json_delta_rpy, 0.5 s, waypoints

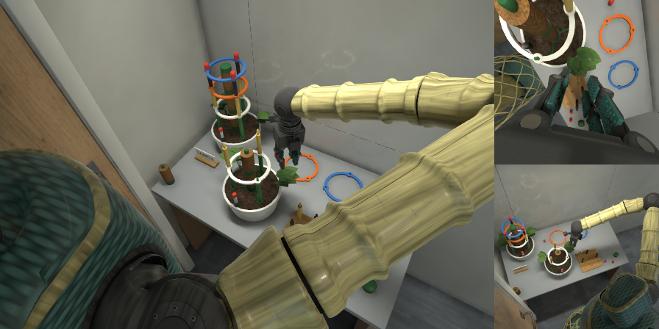R 639 -167 315, 4 5 -100, 62 -78 -2, 32. Base. Camera 37 -346 1051, 56 30 -77, 37 -93 -10

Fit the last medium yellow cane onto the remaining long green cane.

{"arm": {"position": {"x": -42.9, "y": -79.0, "z": -105.2}, "rotation": {"roll": 0.2, "pitch": -2.1, "yaw": 23.9}}}
